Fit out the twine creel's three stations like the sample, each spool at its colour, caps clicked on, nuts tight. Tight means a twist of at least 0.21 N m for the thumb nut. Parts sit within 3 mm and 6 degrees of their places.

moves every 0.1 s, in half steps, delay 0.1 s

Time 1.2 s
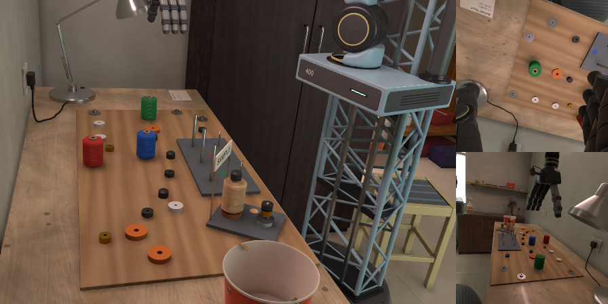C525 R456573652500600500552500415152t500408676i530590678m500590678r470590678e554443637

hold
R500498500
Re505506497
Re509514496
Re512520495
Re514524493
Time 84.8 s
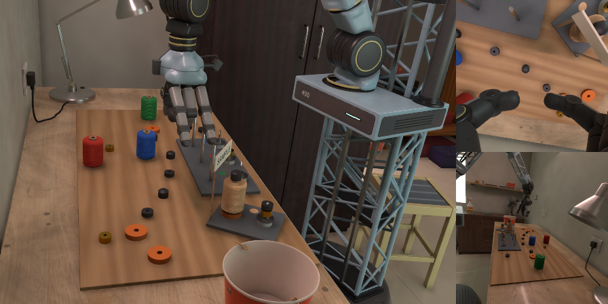C525 R480605505501600500539500408032t500471658i530623659m500527660r470624657e540470575

R439502403498526501500
R440504401499526502500
R440512401499526502500
R441524403498528501500
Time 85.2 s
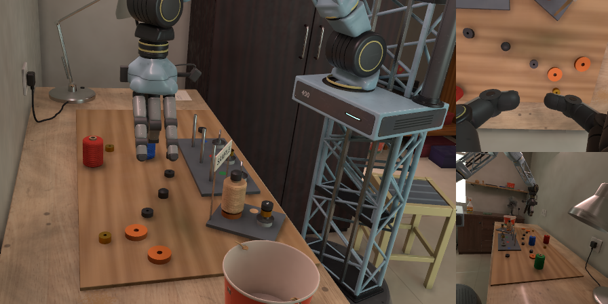C525 R467606484501600500520500402032t500471658i530623659m500527660r470624657e531483560

R446546415498528501500
R454568425498526501500
R464590441499526502500
R471602455499526502500
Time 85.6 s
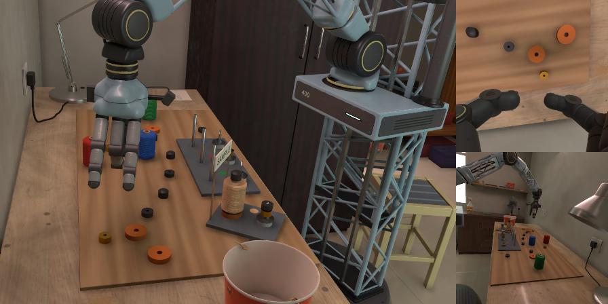C525 R456617468501600500501500400032t500471658i530623659m500527660r470624657e523501546

R481606470497522503500
R488606482497516503500
R494592492498510501500
R497576497498506501500
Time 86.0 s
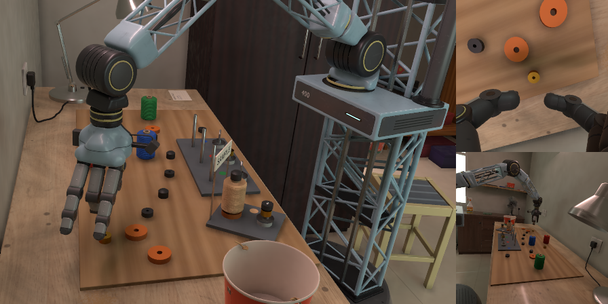C525 R453638462500600500486500401032t500471658i530623659m500527660r470624657e519515538

R498552499
R499534502
R499516502500500500500
hold
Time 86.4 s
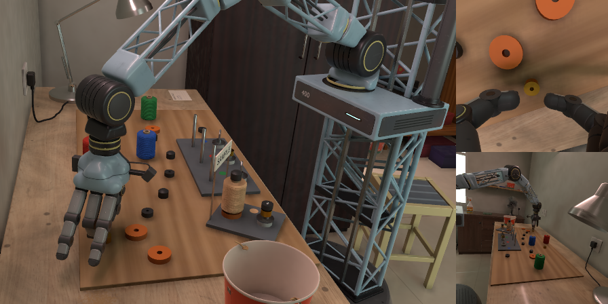C525 R452648461500600499484499401032t500471658i530623659m500527660r470624657e517519537

R500500500
hold
R500502500
R502508501
R504516499
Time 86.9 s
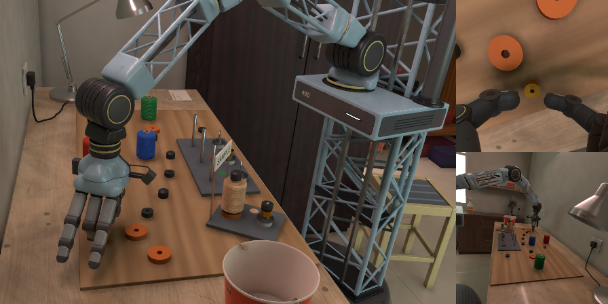C525 R452649461500600499484499401032t500471658i530623659m500527660r470624657e517519537

R504524499
R502526499
R500520500
R500512500t500502500i500502498m500498500
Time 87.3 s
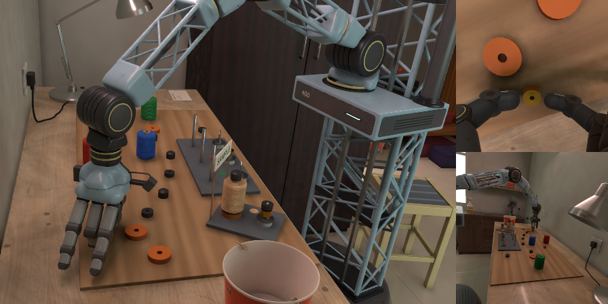C525 R453654461500600499484499401032t500471658i530623659m500527660r470624657e517522535

R500506500t500505500m500495500
Rm500495500
Rt500504500m500495500
R499502502t500503500m500495500
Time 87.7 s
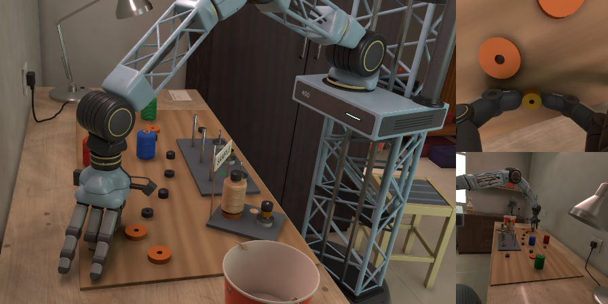C525 R453655461500600499484499401025t500475658i530622659m500523660r470624657e516523535

Rt500498500m500498499
Rt500500499i500500499m500496498r500496503
Rt500501498i500495504m500495497r500493506
Ri500492506r500492506
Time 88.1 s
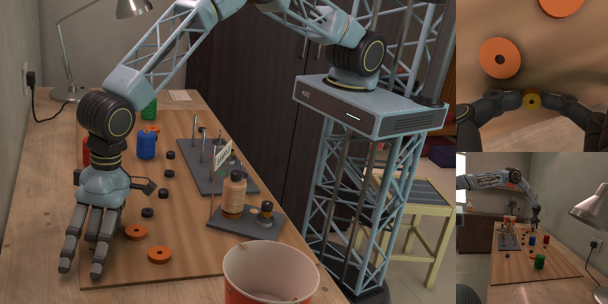C525 R453655461500600499484499401023t500475657i530620661m500521660r470622658e516523535

R500498500t500503499i500492506m500495498r500492506
R501486502i500492506r500492506
R501468502r500492505
R503438505i500496502r500492505
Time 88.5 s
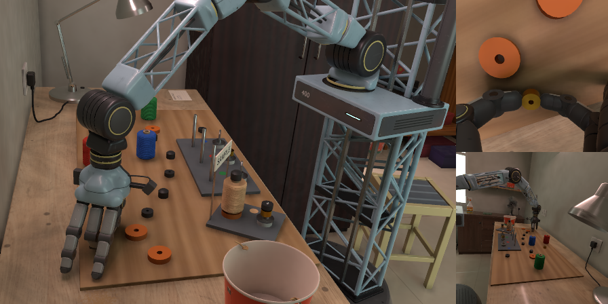C525 R453653461500600499484499401022t500475657i530610669m500520659r470613666e517521536

R505410505t500503499m500495498r500492505
R513394514502502501500r500493504
R521392522r500493504
R534400536500504500500i500505497r500493504
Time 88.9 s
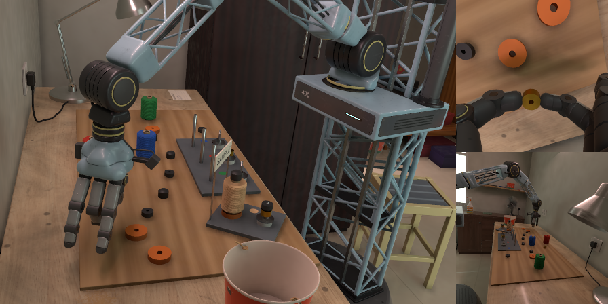C525 R455635463500600499483499401022t500475657i530603674m500520659r470604671e522507541

R543408549
R554422560501504498500r500494503
R560436568501504498500
R569454575502504499500
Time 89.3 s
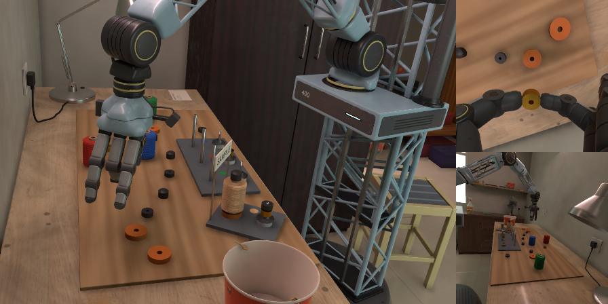C525 R463619472499600499481499402022t500475657i530607671m500520659r470598675e529492549

R572464579502504499500
R573470582502504499500
R573472582501506498500
R575472582
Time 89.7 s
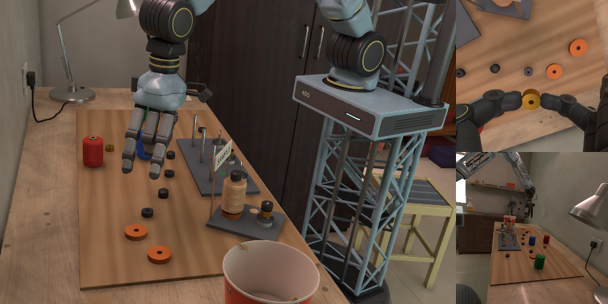C525 R478611487499600499478499402022t500475657i530608671m500520659r470595676e541475560

R573472582501504498500
R573472584502504499500
R573472584502504499500
R573474582502504499500
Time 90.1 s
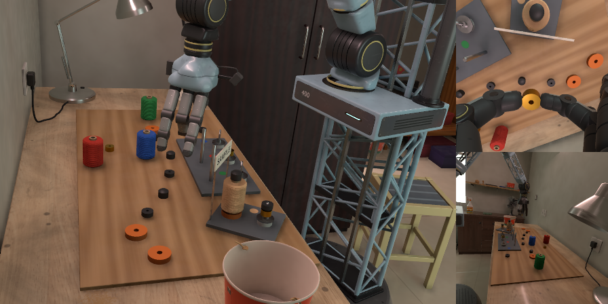C525 R495604506499600499475499403021t500475657i530608671m500520659r470595676e558460575

R573474582501504498500
R573480582501504496500
R573490582501504498500
R568518576502504499500
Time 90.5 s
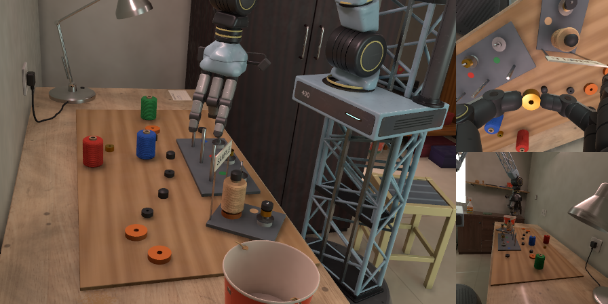C525 R509600521499600499472498404021t500475657i530608671m500520659r470595676e570454584

R564546571502504499500
R549576555502504499500
R535592540501504498500
R522600525501504498500
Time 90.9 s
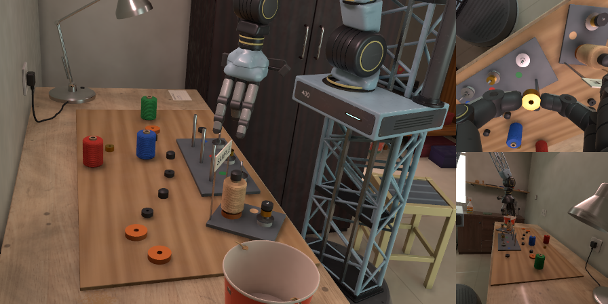C525 R522608535499600499470499405021t500475657i530608671m500520659r470595676e576451589

R514600516
R508586508500502500500
R505570503
R501548502
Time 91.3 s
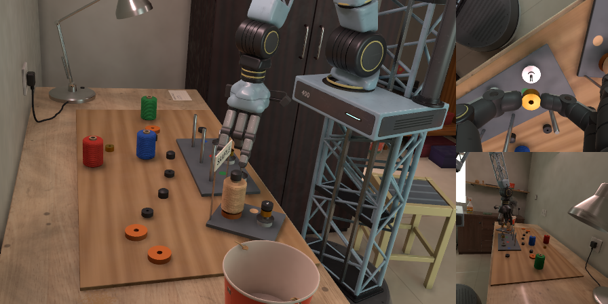C525 R526630539500600500467500406021t500475657i530608671m500520659r470595676e561458577

R500532500
R500514500
hold
hold
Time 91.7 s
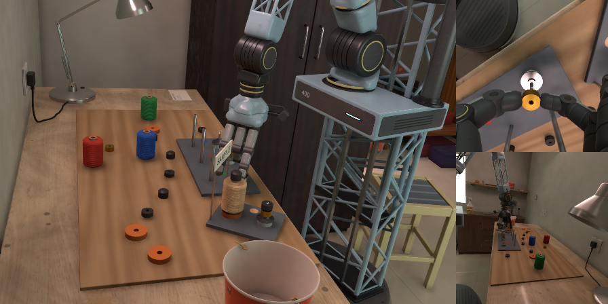C525 R526636539500600499467499406021t500476657i530608671m500520659r470595676e557461574

hold
R500500500
R500502500
R502506499
R502510499
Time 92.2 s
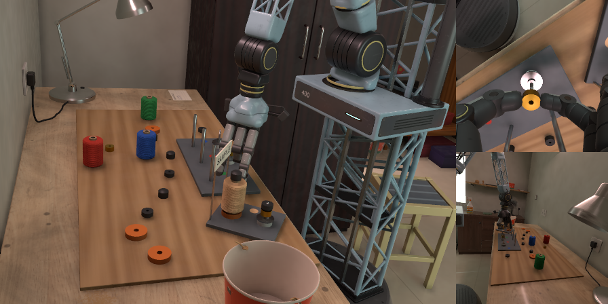C525 R526636539500600499467499405021t500476657i530608671m500520659r470595676e557461574

R501510498
R500510500
R500510500
R500508500
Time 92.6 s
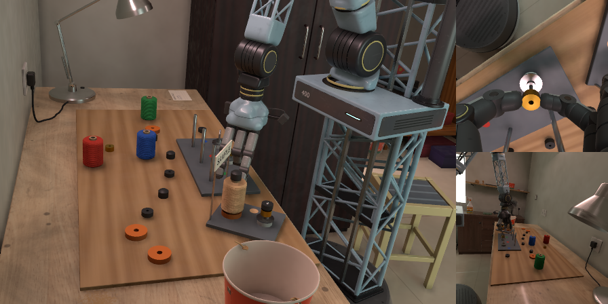C525 R526639539500600499467499405021t500476657i530608671m500520659r470595676e555462572

R500504500
hold
hold
hold
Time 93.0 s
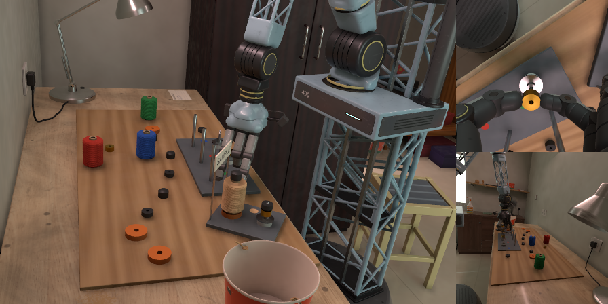C525 R526640539500600499467499405021t500476657i530608671m500520659r470595676e555463572

R500514500
R500528500
R500532500
R500524500m500497499
R500512500t500501500m500499500
